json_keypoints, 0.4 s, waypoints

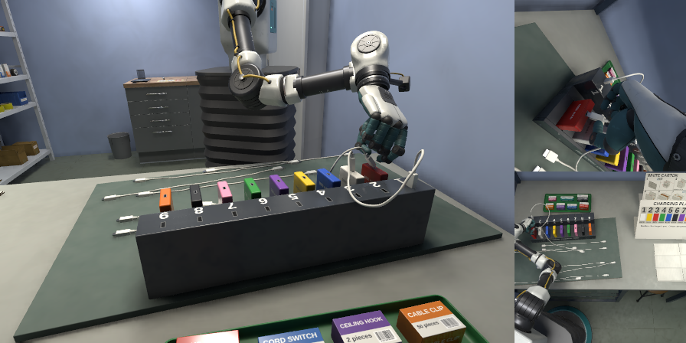R 421 -586 137, -29 -22 -93, 61 -79 0, 11, tips 17 29 106, 18 66 107, 7 44 74, -10 40 66, -22 39 59. Base. Camera 385 -1169 347, -29 87 -39, 95 31 -2
{"arm": {"points": [455.8, -559.1, 248.3, 411.8, -573.6, 136.5, 430.9, -598.2, 136.5], "thumb": [17.4, 28.6, 106.1], "index": [17.6, 65.7, 107.5], "middle": [6.6, 43.6, 74.1], "ring": [-9.9, 40.5, 66.3], "little": [-21.6, 38.7, 59.1]}, "base": [0.0, 0.0, 0.000]}

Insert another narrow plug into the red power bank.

{"arm": {"points": [452.9, -562.3, 243.3, 409.0, -577.9, 131.9, 424.7, -599.1, 131.9], "thumb": [17.4, 30.9, 105.9], "index": [17.6, 63.4, 107.2], "middle": [6.6, 43.6, 74.2], "ring": [-10.0, 40.6, 66.3], "little": [-21.1, 38.8, 58.2]}, "base": [0.1, 0.0, -0.001]}
